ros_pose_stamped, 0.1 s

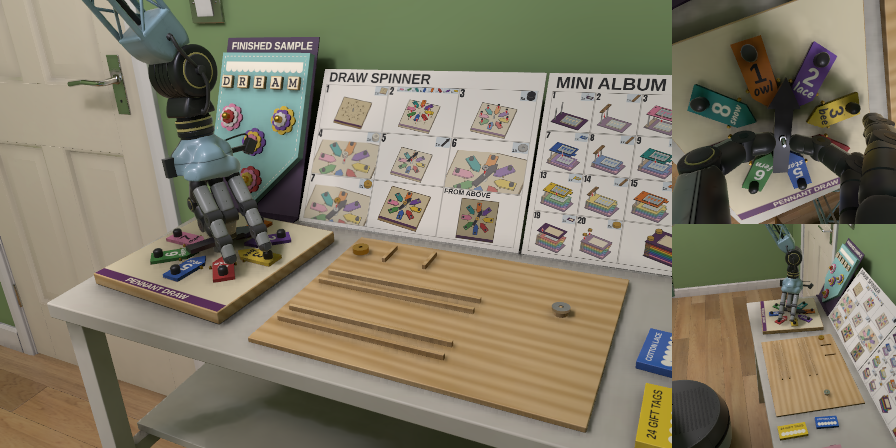R 711 -6 48, -7 -11 -99, -56 -82 13, 16, tips 0 -22 158, 30 108 170, 0 17 160, -30 105 171. Camera -135 -589 495, 84 36 -40, 36 -93 -8
pose: {position: {x: 0.7107, y: -0.0056, z: 0.0483}, orientation: {x: 0.954, y: -0.292, z: -0.019, w: 0.061}}
gripper: {position: 0.0156}
thumb: {thumb_x: 0.0000, thumb_y: -0.0222, thumb_z: 0.1580}
index: {index_x: 0.0303, index_y: 0.1077, index_z: 0.1701}
middle: {middle_x: 0.0000, middle_y: 0.0166, middle_z: 0.1601}
ring: {ring_x: -0.0303, ring_y: 0.1055, ring_z: 0.1713}

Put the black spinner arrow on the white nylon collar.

pose: {position: {x: 0.7105, y: -0.0083, z: 0.0631}, orientation: {x: 0.955, y: -0.288, z: -0.019, w: 0.061}}
gripper: {position: 0.0212}
thumb: {thumb_x: 0.0000, thumb_y: -0.0253, thumb_z: 0.1580}
index: {index_x: 0.0303, index_y: 0.1157, index_z: 0.1651}
middle: {middle_x: 0.0000, middle_y: 0.0216, middle_z: 0.1601}
ring: {ring_x: -0.0303, ring_y: 0.1145, ring_z: 0.1653}
